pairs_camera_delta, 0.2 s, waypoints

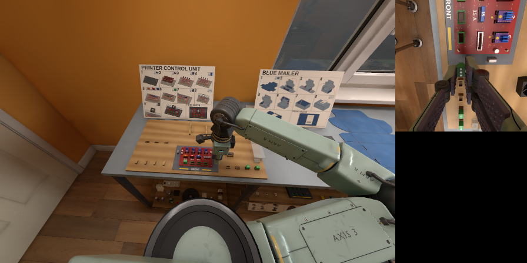R 80 112 550, 1 67 75, 7 -74 66, 12. Base. Head 4 48. Camera 566, 0 -67 -74

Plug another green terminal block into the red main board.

position x=-84 y=-4 z=+5 rotation rx=+0.0 ry=-0.1 rz=+0.5 grip=-12 | base forward=+0 left=+0 turn_left=+0.0
